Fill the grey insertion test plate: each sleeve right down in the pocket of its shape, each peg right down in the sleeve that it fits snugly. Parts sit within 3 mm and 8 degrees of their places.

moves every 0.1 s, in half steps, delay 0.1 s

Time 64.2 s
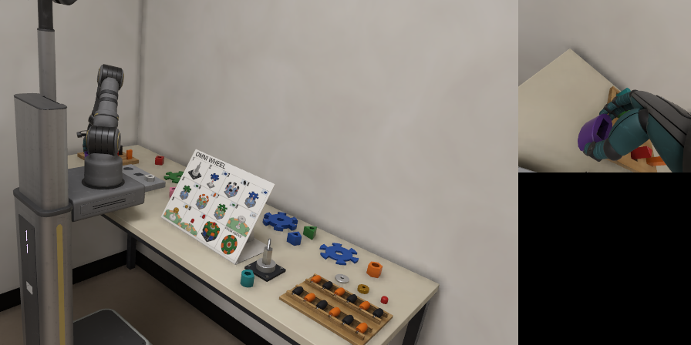C520 R325678742499600500447499584045t513511605i519568605m504568605e368576675

R643510474498538500500
R615518479498528500500
R583528485500518500500e570512505
R550528490500510500500
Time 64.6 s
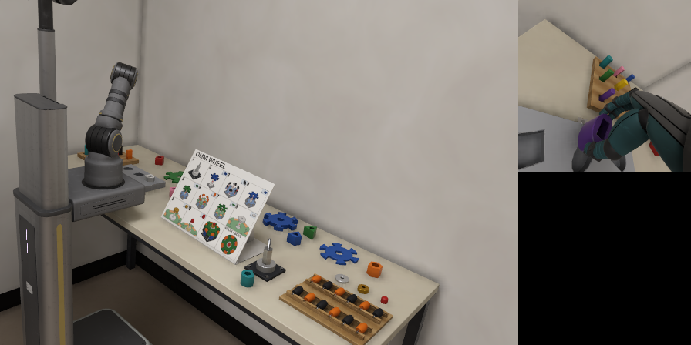C520 R347680738500600500465500594045t513511605i519568605m504568605e382572671

R524520495
hold
R502502498
hold
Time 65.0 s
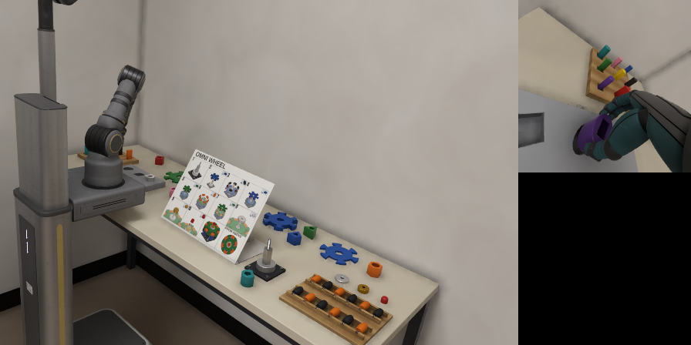C520 R351684737500600500468500595045t513511605i519568605m504568605e388575673

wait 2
R504502500500502500500
R504506500
R504508498502504500500
R504510498t502522495
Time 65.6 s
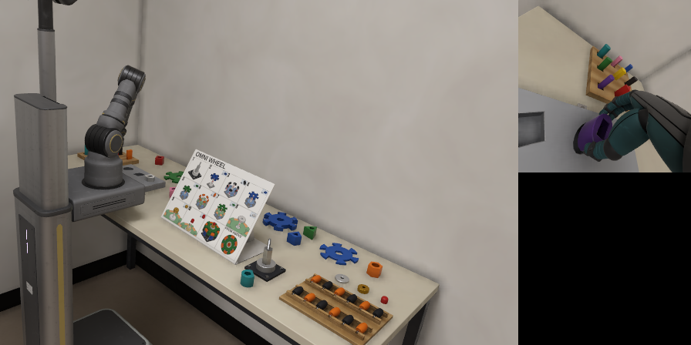C520 R352684737500600500468500595045t513511605i519568605m504568605e388575673

R504510498
R504512498500502500500
R502512500
R502514498
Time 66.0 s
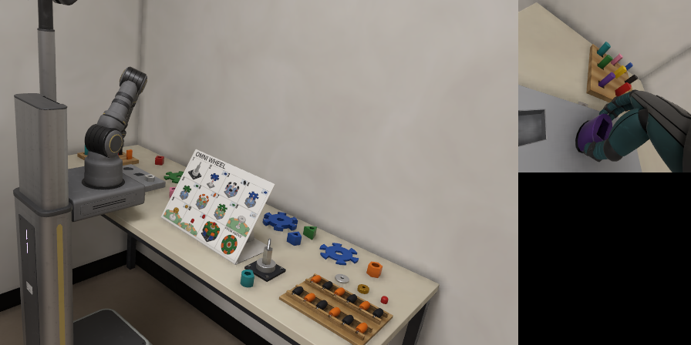C520 R352686737500600500470499595045t513511604i519568605m504568605e390576674

R502514500
R502514500
R502514500
R502514498
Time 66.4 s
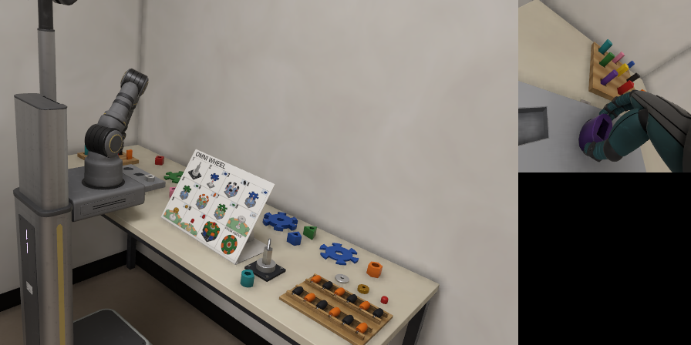C520 R352689737500600500470500595045t513511604i519568605m504568605e390578676

R502514498
R502514498
hold
hold
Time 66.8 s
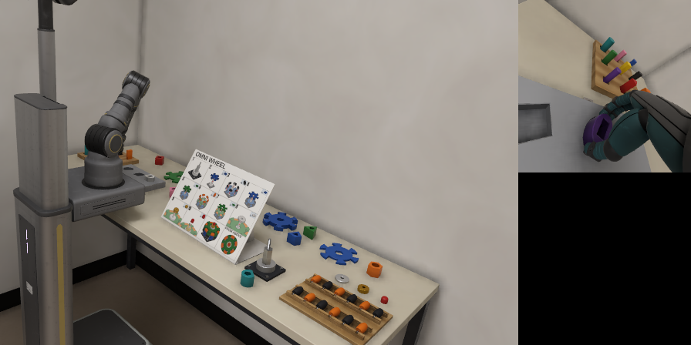C520 R352691737500600500470500595045t513511604i519568605m504568605e391580678

hold
Rt502517497i499489498m500494499
R502500500t501506500i499496500m500498500
Rt500499500i500501500m500501500
R502498498t500499500i500501500
R502498498t500499500i500502500m500502500
R502492498t500498500i500502500m500503500
R502474500t500494500i500506500m500506500
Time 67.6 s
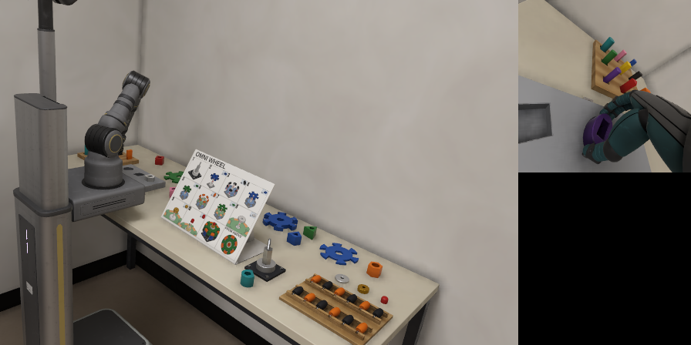C520 R352691737500600500470500595050t513508604i519570605m504571605e391580678

R508454500500498500500t500496500i500504500m500504500
R526440501500494500500t500494500i499506500m500506500
R552438504500490500500i499503500m500503500
R586438505500482500500t500498500
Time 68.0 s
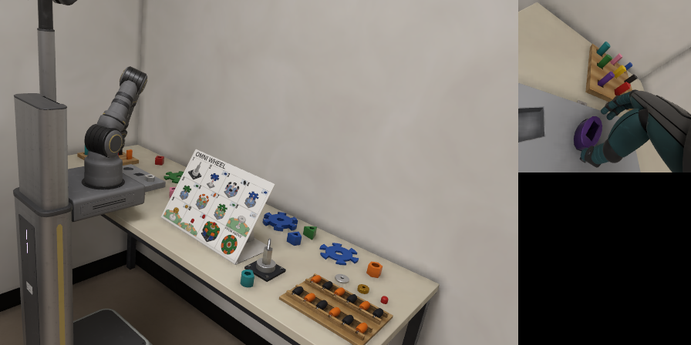C520 R354684737500600500469500595061t513503604i518576605m504576605e390576674

R616440509500474500500
R640440510500464500500
R650442512498458500500
R656446512498454500500e584518453
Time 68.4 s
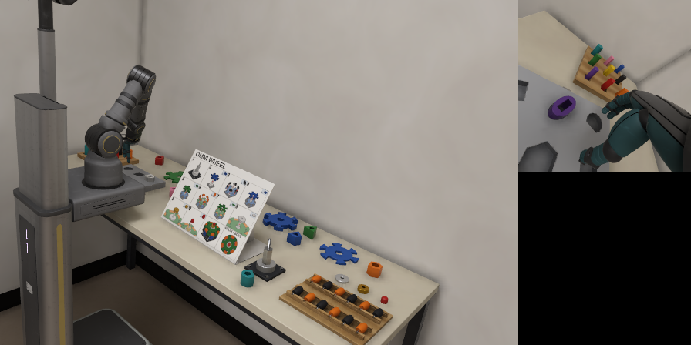C520 R371675738500600501455500589063t513502604i518577605m504577605e399572664

R658450512498452500500e571526467
R660456510500452502500e565536483
R660460510500454502500e562544495
R654468510500458500500
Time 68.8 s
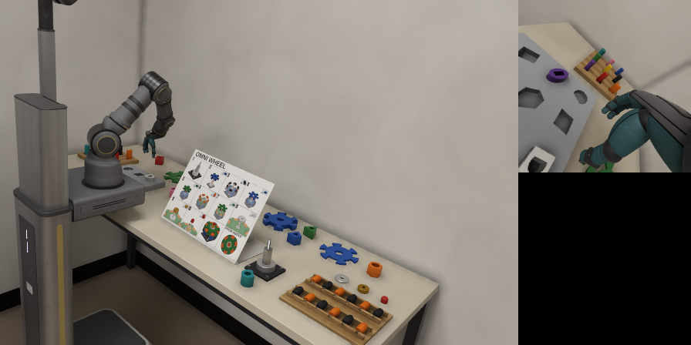C520 R397667740500600500433500574063t513502604i518577605m504577605e412576658

R644474510498462500500
R620482507498472500500
R592488506498480500500
R556494502
